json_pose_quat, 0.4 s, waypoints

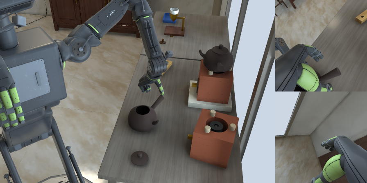R 352 -79 504, 0 0 -100, 100 0 0, 96, tips 15 -12 123, 21 106 124, 4 106 125, -13 107 122, -28 104 102. L 112 545 126, 13 33 -94, 95 24 22, 70, tips 15 -4 124, 24 -89 125, 6 -89 125, -10 -40 66, -21 -39 60. Base. Camera 988 -133 984, -66 44 -62, 56 83 0
{"right": {"position": [0.352, -0.079, 0.504], "rotation": [0.000, 0.707, 0.707, -0.001], "gripper": 0.096, "thumb": [0.015, -0.012, 0.123], "index": [0.021, 0.106, 0.124], "middle": [0.004, 0.106, 0.125], "ring": [-0.013, 0.107, 0.122], "little": [-0.028, 0.104, 0.102]}, "left": {"position": [0.112, 0.545, 0.126], "rotation": [0.045, -0.592, -0.786, -0.173], "gripper": 0.070, "thumb": [0.015, -0.004, 0.124], "index": [0.024, -0.089, 0.125], "middle": [0.006, -0.089, 0.125], "ring": [-0.010, -0.040, 0.066], "little": [-0.021, -0.039, 0.060]}, "base": [0.000, 0.000, 0.000]}

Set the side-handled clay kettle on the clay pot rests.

{"right": {"position": [0.352, -0.078, 0.504], "rotation": [-0.001, 0.707, 0.707, -0.001]}, "left": {"position": [0.096, 0.556, 0.109], "rotation": [0.049, -0.628, -0.754, -0.186]}, "base": [0.000, 0.000, -0.001]}
